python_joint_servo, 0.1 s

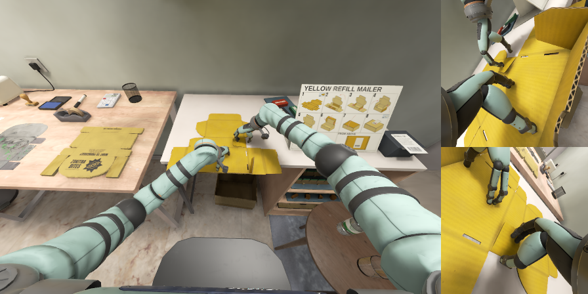R joints 65 25 -53 44 108 -68 -38, 606 -100 26, 5 -8 -100, 27 96 -7, 40, tips 13 13 104, 18 68 105, 4 65 106. L joints 35 13 -38 94 40 -85 48, 487 0 13, 3 -2 -100, -88 47 -3, 81, tips 13 10 103, 18 -88 105, 4 -91 105. Torso joints 309. Base. Head 1 47. Camera 101 2 574, 64 2 -77, 2 -100 0
right.servo_j([1.142, 0.440, -0.932, 0.776, 1.881, -1.195, -0.671])
right.gripper.move(0.040)
right.move_thumb(0.013, 0.013, 0.104)
right.move_index(0.018, 0.068, 0.105)
right.move_middle(0.004, 0.065, 0.106)
left.servo_j([0.612, 0.225, -0.671, 1.632, 0.705, -1.476, 0.836])
left.gripper.move(0.081)
left.move_thumb(0.013, 0.010, 0.103)
left.move_index(0.018, -0.088, 0.105)
left.move_middle(0.004, -0.091, 0.105)
torso.move(0.309)
base.move(0.000, 0.000, 0.000)
head.move(0.024, 0.813)

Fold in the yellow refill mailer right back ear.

right.servo_j([1.143, 0.454, -0.930, 0.791, 1.887, -1.207, -0.661])
right.move_index(0.018, 0.067, 0.105)
right.move_middle(0.004, 0.065, 0.105)
left.servo_j([0.607, 0.224, -0.679, 1.606, 0.691, -1.446, 0.829])
left.gripper.move(0.072)
left.move_thumb(0.015, 0.005, 0.103)
left.move_index(0.018, -0.089, 0.105)
left.move_middle(0.002, -0.084, 0.107)
